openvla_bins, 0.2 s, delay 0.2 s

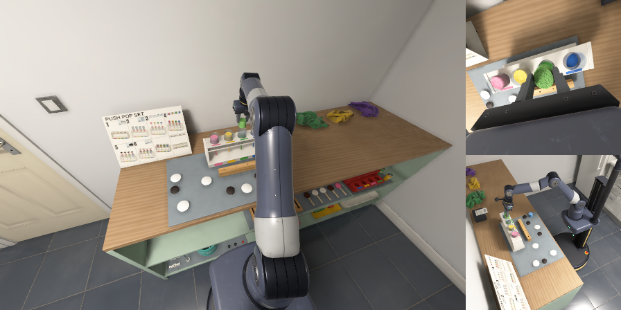R 51 -187 847, -8 49 87, 95 -21 21, 39. Base. Head -17 46. Camera 744, 0 -70 -72

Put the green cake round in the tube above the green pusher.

128 129 129 128 128 128 87 128 128 128 128 128
